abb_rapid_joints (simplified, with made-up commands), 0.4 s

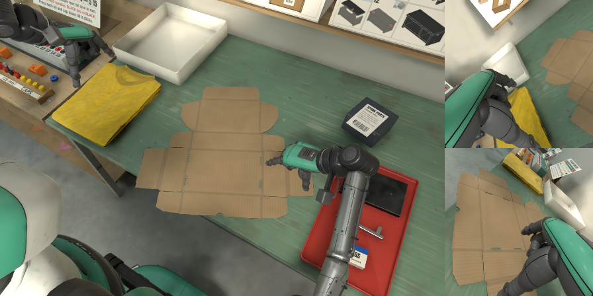R joints 50 41 -26 77 93 -90 -68, 537 -233 128, 2 15 -99, 9 98 16, 72, tips 15 -12 123, 15 106 124, 6 44 74, -10 40 66, -21 39 60. L joints 76 62 -32 121 72 -105 43, 452 259 366, 0 0 -100, -100 0 0, 72, tips 15 12 123, 15 -106 124, 6 -43 74, -10 -40 67, -21 -39 60. Torso joints 260. Base. Camera 141 -317 838, 45 33 -83, 51 -86 -6
T_ROB_R: MoveAbsJ [50.1,40.8,-25.9,76.6,92.9,-90.3,-67.7], v10, fine, tool0;
T_ROB_R: g_MoveTo 71.8;
T_ROB_R: Set_thumb [15.1,-12.3,123.0];
T_ROB_R: Set_index [15.5,105.6,123.8];
T_ROB_R: Set_middle [5.9,43.5,74.5];
T_ROB_R: Set_ring [-9.6,40.4,66.2];
T_ROB_R: Set_little [-20.8,38.7,60.0];
T_ROB_L: MoveAbsJ [76.1,62.4,-32.4,120.6,71.7,-104.6,43.3], v10, fine, tool0;
T_ROB_L: g_MoveTo 71.6;
T_ROB_L: Set_thumb [15.2,12.3,123.0];
T_ROB_L: Set_index [15.5,-105.5,123.8];
T_ROB_L: Set_middle [6.1,-43.1,74.0];
T_ROB_L: Set_ring [-10.1,-40.3,66.5];
T_ROB_L: Set_little [-21.4,-38.8,60.0];
Set_torso [259.8];
Set_base [0.0,0.0,0.0];

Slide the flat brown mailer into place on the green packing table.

T_ROB_R: g_MoveTo 51.8;
T_ROB_R: Set_thumb [15.2,3.2,124.1];
T_ROB_R: Set_index [15.5,93.4,125.1];
T_ROB_R: Set_middle [5.8,43.6,74.6];
T_ROB_R: Set_ring [-9.6,40.6,66.1];
T_ROB_R: Set_little [-21.4,38.5,60.4];
T_ROB_L: MoveAbsJ [62.7,64.1,-34.3,122.9,66.6,-86.3,36.2], v300, fine, tool0;
T_ROB_L: g_MoveTo 51.7;
T_ROB_L: Set_thumb [15.3,-3.1,124.1];
T_ROB_L: Set_index [15.5,-93.4,125.1];
T_ROB_L: Set_middle [5.9,-43.2,74.6];
T_ROB_L: Set_ring [-10.2,-40.4,66.5];
T_ROB_L: Set_little [-21.0,-38.8,60.1];
Set_base [-0.1,0.2,0.0];
